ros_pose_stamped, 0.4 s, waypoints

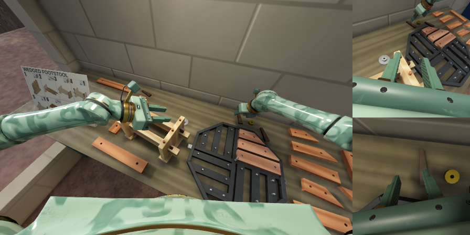R 571 -365 73, 42 0 -91, -1 -100 -1, 42. L 395 51 271, 34 -80 -49, -92 -39 -2, 40. Base. Camera 118 2 617, 61 2 -80, 3 -100 0
right_pose: {position: {x: 0.5710, y: -0.3652, z: 0.0731}, orientation: {x: -0.977, y: 0.004, z: -0.214, w: 0.002}}
right_gripper: {position: 0.0424}
left_pose: {position: {x: 0.3954, y: 0.0506, z: 0.2712}, orientation: {x: 0.717, y: -0.482, z: 0.423, w: 0.272}}
left_gripper: {position: 0.0400}
base: {forward: 0.0000, left: 0.0000, turn_left: 0.000}

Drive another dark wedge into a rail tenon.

right_pose: {position: {x: 0.6016, y: -0.3949, z: 0.0506}, orientation: {x: -0.976, y: 0.050, z: -0.210, w: -0.013}}
left_pose: {position: {x: 0.3955, y: 0.0508, z: 0.2711}, orientation: {x: 0.717, y: -0.482, z: 0.423, w: 0.273}}
base: {forward: 0.0000, left: 0.0001, turn_left: 0.000}
